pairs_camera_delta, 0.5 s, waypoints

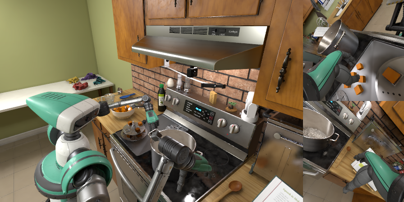R 139 269 597, 3 91 42, 82 -26 51, 96, tips 15 -12 123, 21 106 124, 4 106 125, -13 107 122, -28 104 102. L 0 204 1202, 11 89 43, -27 -39 88, 36, tips 15 -21 124, 24 -72 125, 7 -72 125, -10 -40 64, -22 -39 59. Base. Camera 784, -3 -91 -42

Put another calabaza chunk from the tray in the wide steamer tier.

R: position x=+0 y=+0 z=+0 | L: position x=+21 y=+43 z=-10 rotation rx=+0.7 ry=+5.4 rz=+1.0 grip=+1 thumb thumb_x=+0 thumb_y=+0 thumb_z=+0 index index_x=+0 index_y=+0 index_z=+0 middle middle_x=+0 middle_y=+1 middle_z=+0 ring ring_x=+0 ring_y=+0 ring_z=+2 little little_x=+1 little_y=+0 little_z=-1
